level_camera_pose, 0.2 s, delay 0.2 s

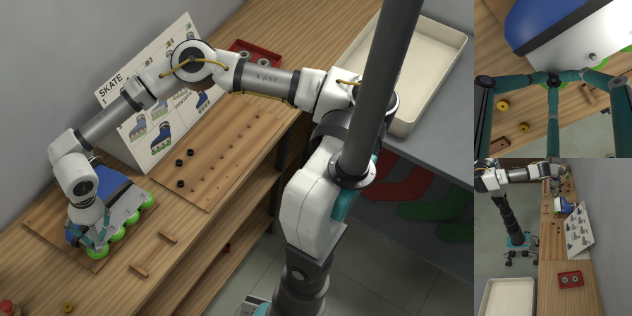R -306 1390 768, 0 100 0, 100 0 -9, 16, tips 0 -14 199, 14 8 199, -11 7 199. Base. Camera 1487, 3 80 60, 100 -4 0
R424847442500600500600500491016t500500500i500500500m500500500 B500500500

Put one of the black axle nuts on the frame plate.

R423847442500600500538500408001t501509497i484493494m512494495
